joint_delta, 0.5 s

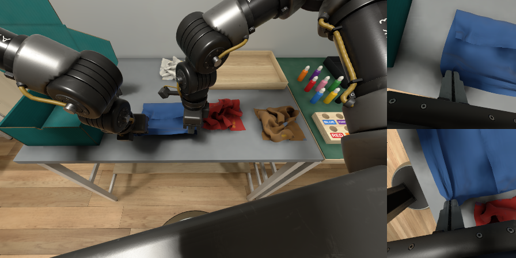R joints 115 13 -114 122 -58 10 124, 420 -84 74, -1 6 -100, 96 -29 -3, 2. L joints 116 8 -116 132 -66 -17 18, 456 92 76, 41 -6 -91, -21 -98 -4, 2. Torso joints 629. Base. Head -14 55. Camera 120 -17 514, 56 -14 -82, -24 -97 0

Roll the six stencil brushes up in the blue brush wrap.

R534554515445495574414501 L538499528401491607415501
